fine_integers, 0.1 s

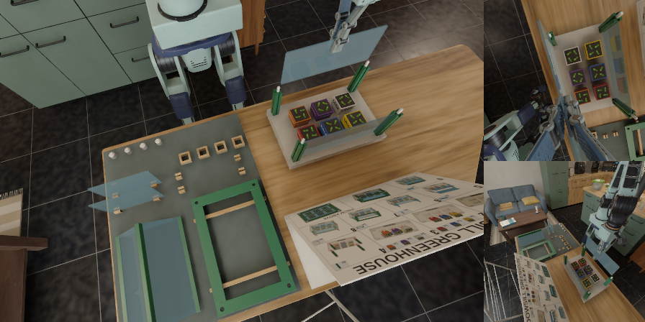R 368 317 261, 0 -1 -100, 100 0 0, 2. Base. Camera 749 -22 673, -37 7 -93, 30 95 -4
36820,31721,26142,22189,22158,-142,196,0,0,0

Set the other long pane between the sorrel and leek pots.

36730,31819,24842,22222,22181,-70,1,-1,-6,0
